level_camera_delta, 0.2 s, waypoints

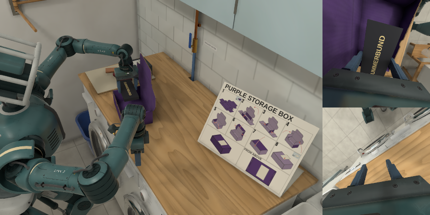R -90 844 789, 0 100 0, -13 0 99, 55. L -172 864 1272, -1 100 0, -95 -1 -32, 73. Base. Camera 980, 0 61 79, 100 0 0

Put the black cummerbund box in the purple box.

R500500500500500500500 L517510458500500500496 B500500500
